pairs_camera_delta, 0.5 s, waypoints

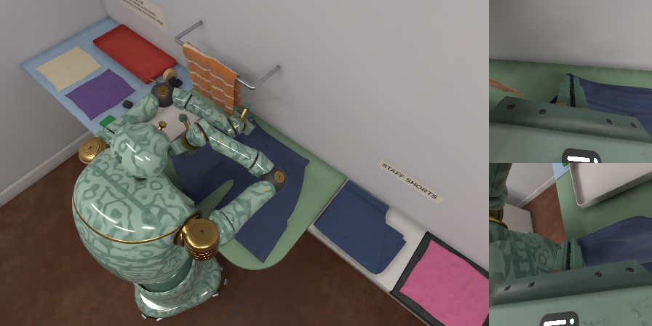R -269 -42 1106, -63 28 73, 61 -40 68, 4. L 25 -203 1350, 36 -29 89, 73 68 -7, 5. Base. Camera 1129, -1 -51 -86

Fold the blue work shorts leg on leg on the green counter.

R: position x=+39 y=+12 z=-41 rotation rx=-5.7 ry=-4.7 rz=+3.0 grip=-3 | L: position x=+8 y=+0 z=-14 rotation rx=+3.6 ry=-3.8 rz=+2.3 grip=-5
